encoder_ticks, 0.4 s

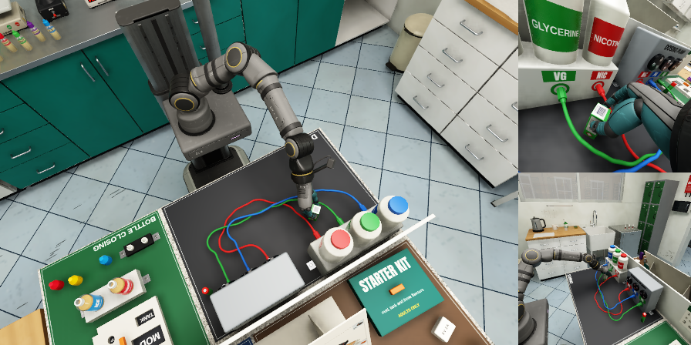R joints 111 -53 117 84 28 32 67, 609 210 64, 29 30 -91, 71 -71 0, 14, tips 14 21 104, 13 56 105, 6 38 54. Torso joints 535. Base. Camera 814 -18 899, -43 14 -89, 43 90 -6
3315,1441,3375,3002,2368,2417,2809,14,14,21,104,13,56,105,6,38,54,535,0,0,2048

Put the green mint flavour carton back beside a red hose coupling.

3316,1439,3375,3001,2368,2418,2810,19,14,17,104,13,60,105,6,38,54,535,0,0,2048
